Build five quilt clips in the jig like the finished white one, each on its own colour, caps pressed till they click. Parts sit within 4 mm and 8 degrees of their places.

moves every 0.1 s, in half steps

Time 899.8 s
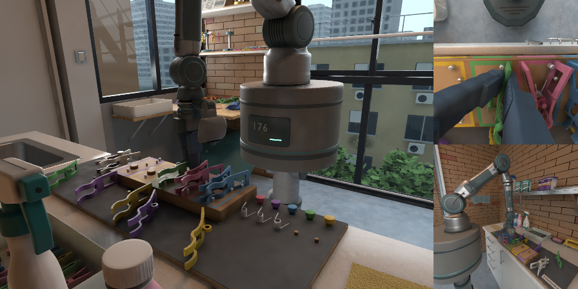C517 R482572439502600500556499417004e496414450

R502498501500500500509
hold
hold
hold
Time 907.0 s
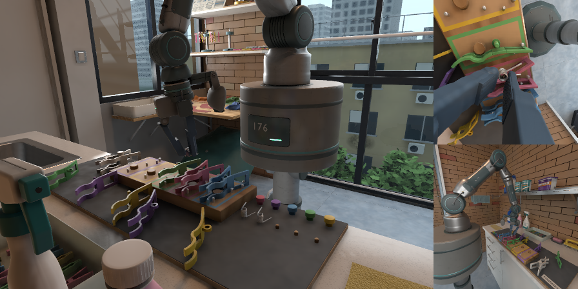C517 R480559430513599504593486533013e503408451

R457514542
R475516527
R489512513
R496508505
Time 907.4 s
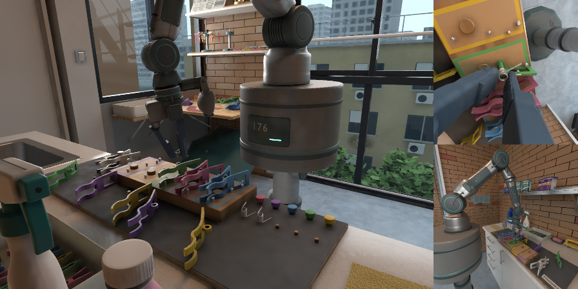C517 R475563435513599505593486533013e497410454

R499504502500502500500
hold
hold
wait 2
R504498499
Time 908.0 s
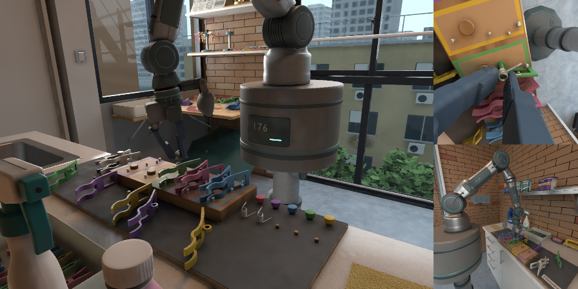C517 R474563435513599505594486532013e497411454

R507498498
hold
hold
R502498501
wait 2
R504502501
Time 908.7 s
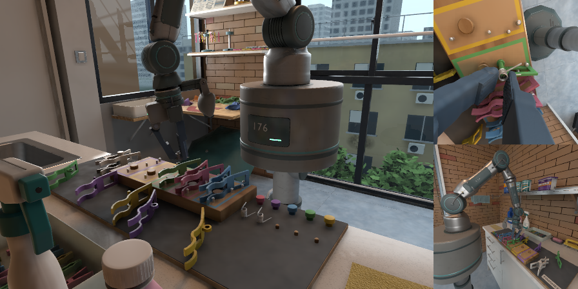C517 R475563435513599505594486532013e497411454

R504508499498498499500
R504512499
R502510501
R504508501
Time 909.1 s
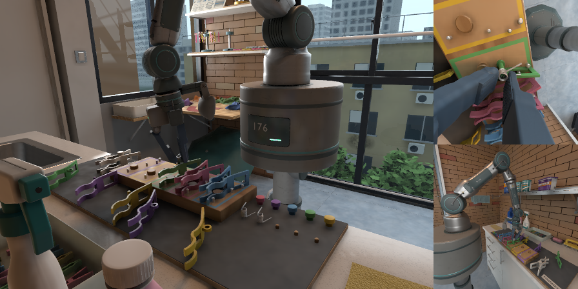C517 R475566434514599504593486533013e496413453

R504504501
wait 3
R504500501500500500510
R504500501500500500509
hold
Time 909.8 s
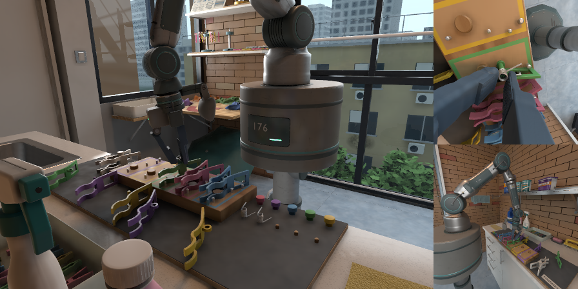C517 R475566435513599504593486533014e495413453

hold
hold
hold
R502494501500500500493
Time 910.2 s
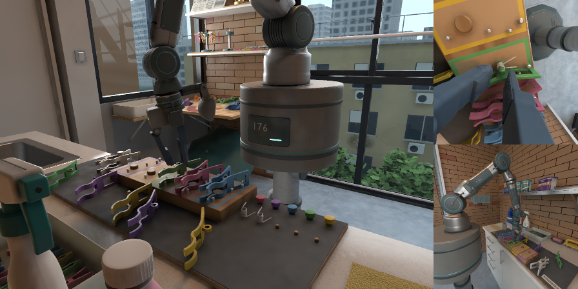C517 R475566435513599504593486533022e495413453

R501484503
R487472508
R460466517499504502500
R432470524499506504500
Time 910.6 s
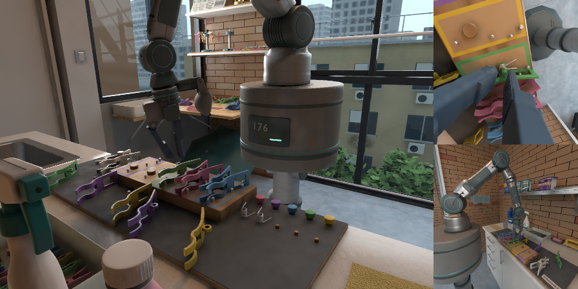C517 R471562436513599504594486532015e496411456

R410478532501508504500
R399484536501512504500
R397488539500512506500
R397492539498512506500
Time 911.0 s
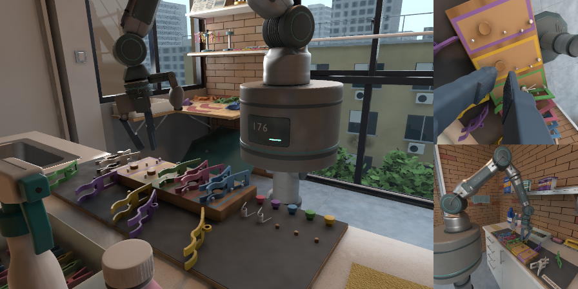C517 R450559443511599502596489525015e489413464

R397496537500512508500
R398498537500514508500
R400500536500512508500
R398502535501512506500
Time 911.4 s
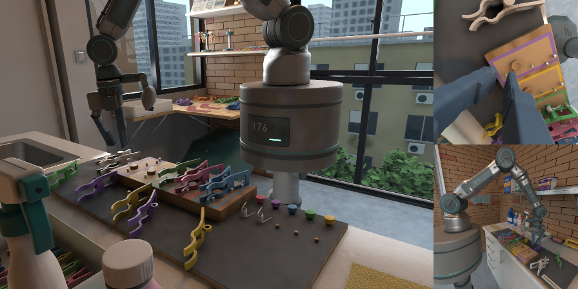C517 R428559451507600501598493516015e480419471

R399506536501512506500
R397510538499512508500
R401514536499512508500
R404518535501512508500
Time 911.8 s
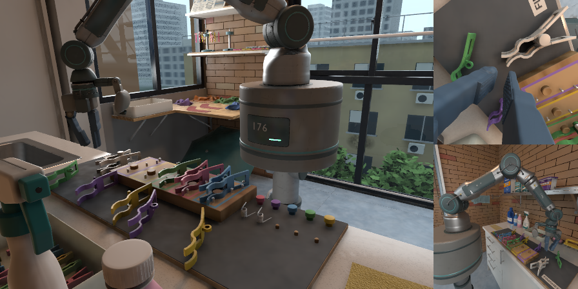C517 R406561459503600500600497507015e471430476

R411524531502510506500
R431528524500508506500
R455528516500504504500
R478520509
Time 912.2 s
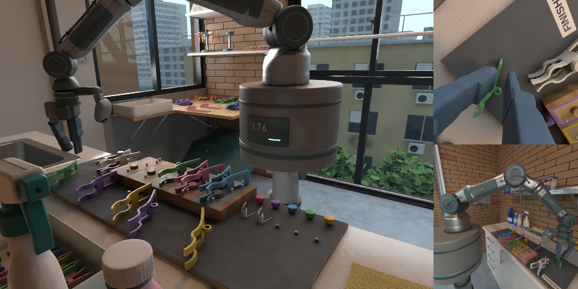C517 R390568465501600500600499501015e464443479

R494512504
R500506500
hold
R502500500
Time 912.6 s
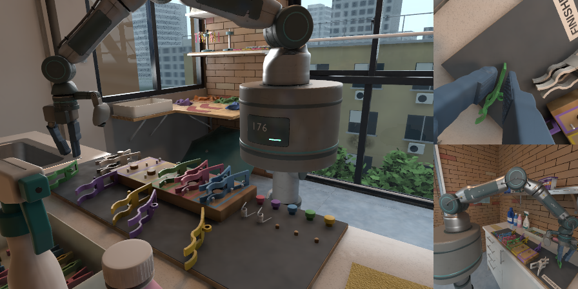C517 R389570465500600501600500501015e463446480

hold
hold
hold
R506508500
R506522500
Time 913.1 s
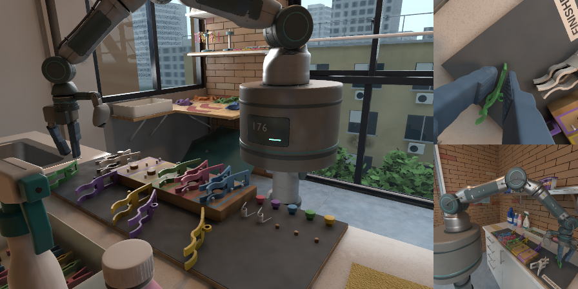C517 R389571465500600501600500501015e463447480

R504532500500502500500
R500532500
R502526500
R502516500
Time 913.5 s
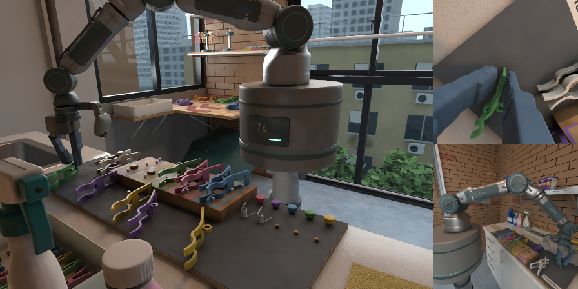C517 R389578465500600501600500501015e461452479

R502508500
R502504502
R502500502
hold
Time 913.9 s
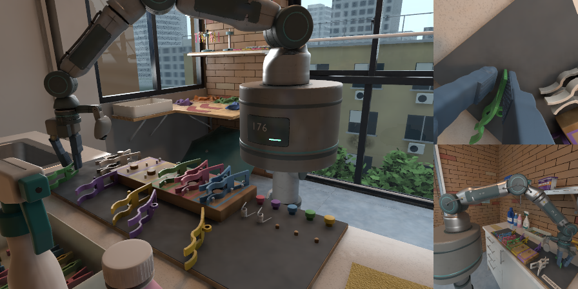C517 R388580465500600501600500501015e461454479

R504496500500500500485
hold
hold
hold
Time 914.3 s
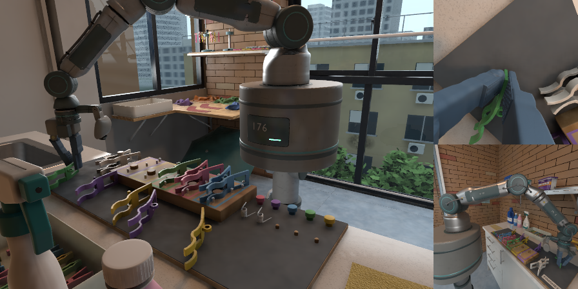C517 R388580465500600501600500501004e461454479

R502494500
R502484500
R508470500
R526448496500502500500
